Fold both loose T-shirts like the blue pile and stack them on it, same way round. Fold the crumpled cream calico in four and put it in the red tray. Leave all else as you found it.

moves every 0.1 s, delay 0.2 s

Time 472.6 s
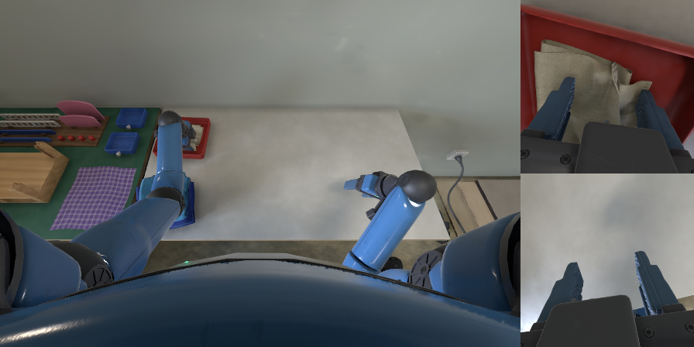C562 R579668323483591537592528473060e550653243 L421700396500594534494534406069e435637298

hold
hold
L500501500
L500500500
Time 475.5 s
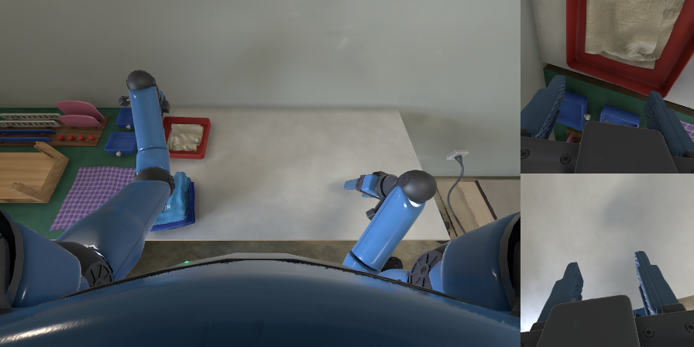C562 R579668323483591537592528473060e551653242 L402666399484595528496527404089e430628307

L539482477503499496500
L538484476503499496500
L538487476503499495500
L538490476504499495500
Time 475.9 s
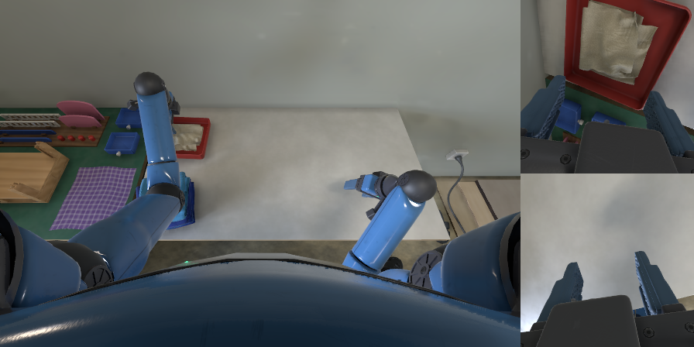C562 R579668323483591537592528473060e550653243 L417659390488594533499533406089e435636300

L537494475503499495500
L537497473503499496500
L537499472502499497500
L536500472502498497500
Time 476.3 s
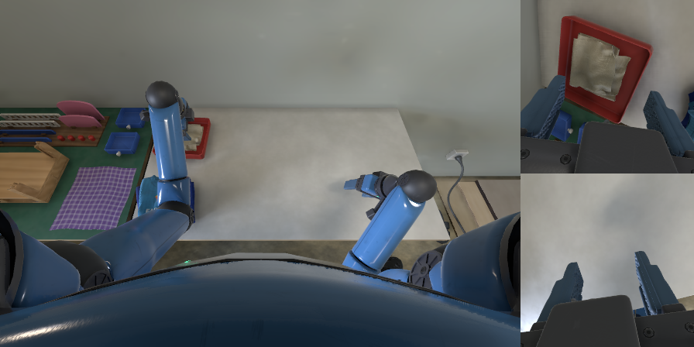C562 R579668323483591537592528473060e550653242 L434655379494592538503538407089e441642290

L535500472502498498500
L535501471501498498500
L535502471501498497500
L535502470502499498500
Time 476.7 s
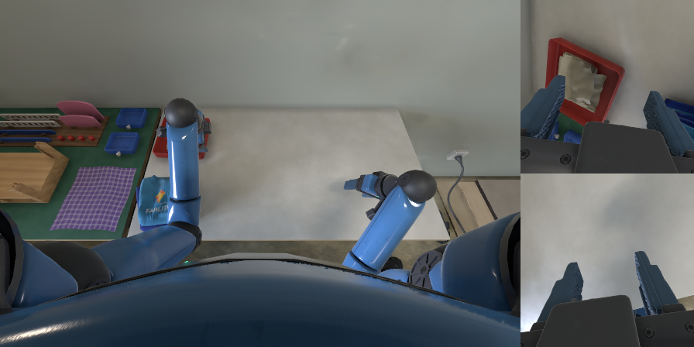C562 R579668323483591537592528473060e550653243 L450655366496591541507541409089e447647279

L534502469502499498500
L534503468502498498500
L534504467501498497500
L533505467501498497500
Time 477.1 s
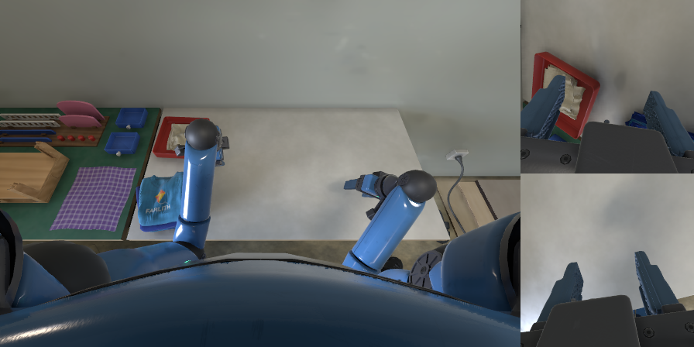C562 R579668323483591537592528473060e550653243 L465656353498590544511544411089e450651267

L532507467502498498500
L532507467502499498500
L526506473501499498500
L518505481501499498500
